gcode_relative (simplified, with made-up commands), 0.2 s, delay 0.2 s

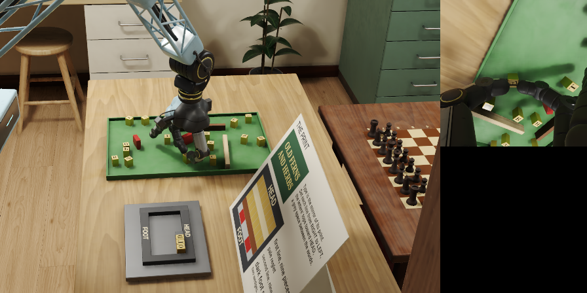R 595 240 30, -4 5 -100, -62 78 7, 10, tips 0 -19 158, 30 117 164, 0 15 160, -30 115 164. Camera 698 -1245 1030, -1 84 -55, 100 3 3

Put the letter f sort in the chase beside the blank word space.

G91 G1 X1.0 Y-0.2 Z17.5 A0.0 B0.0 C0.0 S0.0
M100 (index) 0.0 -5.8 3.5
M100 (ring) 0.0 -4.8 3.5
